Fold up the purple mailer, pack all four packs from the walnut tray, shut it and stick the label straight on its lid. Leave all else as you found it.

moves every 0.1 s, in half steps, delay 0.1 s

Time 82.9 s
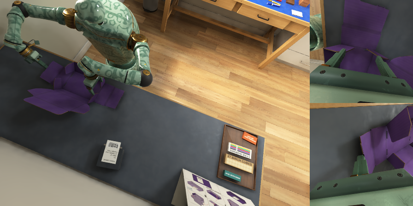C567 R340740405548586481580448469000e301698485 L430726365499600497463497407091e502685361

R544490484495500490500 L498520506
R532508488505500515500
R524524492513500534500 L499520504
R518530496518500549500 L499520504501500503495
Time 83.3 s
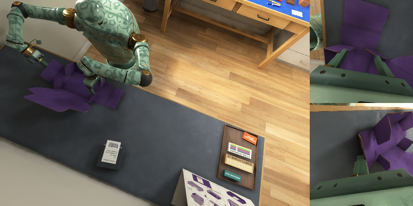C567 R348737402556580478575440471000e301697482 L430727365499600497463496407083e501685361

R507532498521500554500e513454422 L499522504
R504524499521500554500e519448419
R508496496514500543500 L499520504
R513468494509500529500 L499522504501502498496
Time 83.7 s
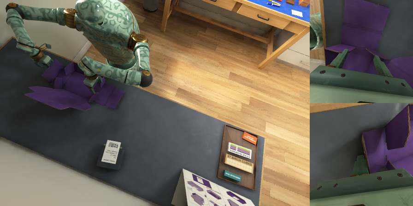C567 R351743401521597492591477465000e303689467 L430727365498600497464496407076e502686361

R520452492504500512500 L498522506
R525450490502500501510 L498522506502500501482
R529454489498500493509 L497526508502500501500
R529460489496500488510 L495524507502500501485
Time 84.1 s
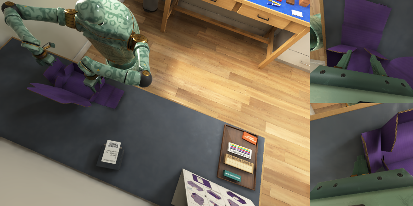C567 R354736400510599496593490464000e307681459 L430728366499600497463496407056e501686361

R532468488492500480500 L495530509
R534476487490500475516 L495528507504500499484
R537486486488500468500 L495532509505500498500
R535492485487498466500 L494526506505500498500
